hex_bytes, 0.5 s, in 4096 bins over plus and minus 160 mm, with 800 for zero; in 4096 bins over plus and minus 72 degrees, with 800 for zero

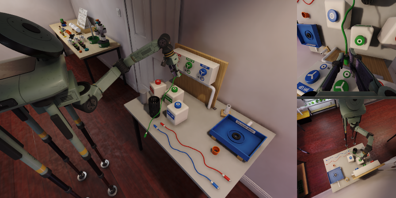R 160 577 870, 37 92 -12, -57 33 75, 13. Base. Camera 864, -4 67 74, 100 7 0

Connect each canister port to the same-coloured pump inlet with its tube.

69F85B9017F180D803FF0800800800
